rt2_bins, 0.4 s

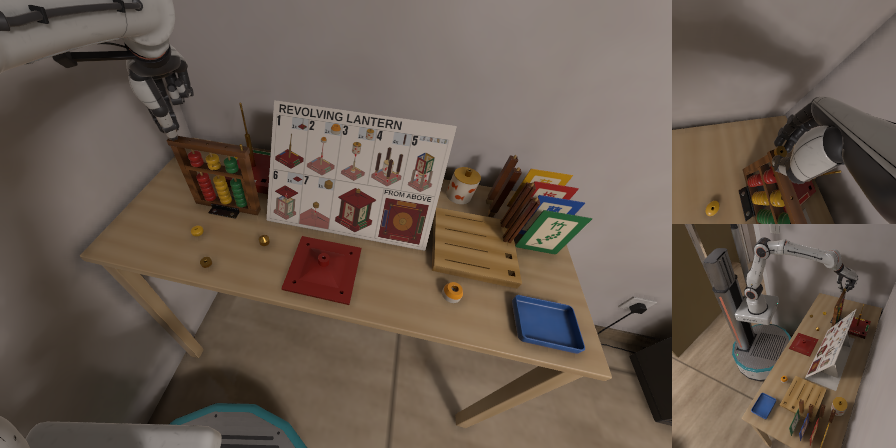R 715 81 234, 0 -1 -100, 86 52 0, 16, tips 21 49 176, 33 85 178, 9 86 178, -14 58 84, -30 58 76. Camera 107 -293 622, 66 -1 -75, 2 -100 3

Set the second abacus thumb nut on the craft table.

0 129 129 146 128 128 128 254 128 128 128 128 128 128 128 128 128 128 130 125 127 129 125
